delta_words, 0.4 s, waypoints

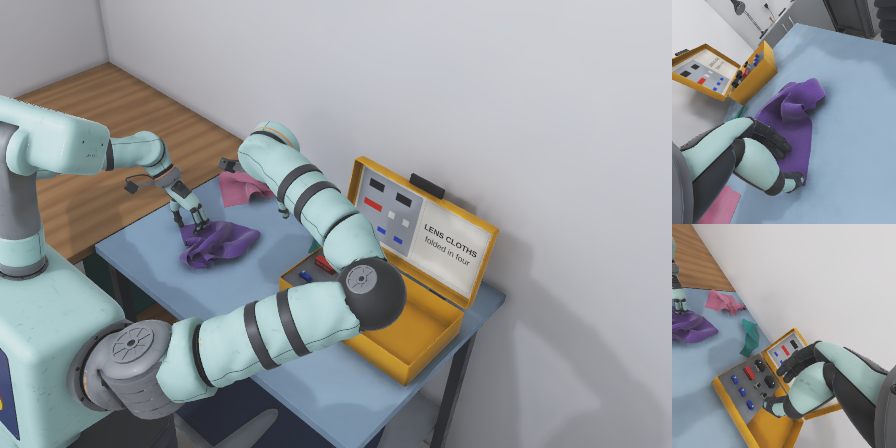R -33 779 949, 0 100 0, 45 0 90, 30, tips 13 18 104, 18 61 105, 3 61 105. L -284 1097 1242, 0 100 0, -92 0 40, 29, tips 13 -19 104, 18 -60 105, 4 -60 105. Base. Camera 1910, 4 65 76, 100 -6 0

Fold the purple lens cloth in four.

R right 0 open 1t500499500 L down 3 close 1t499500500i500500500m500500500 B500500500
